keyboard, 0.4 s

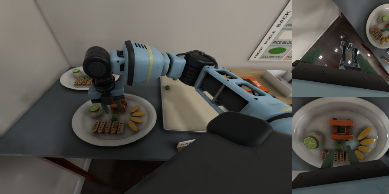R -134 361 285, 0 100 0, 98 0 21, 39. L -352 113 1, 1 100 0, 85 0 53, 110. Base. Head -32 45. Camera 423, 0 71 70, 100 0 0

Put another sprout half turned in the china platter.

R> d61 r16 w46 q11 x3
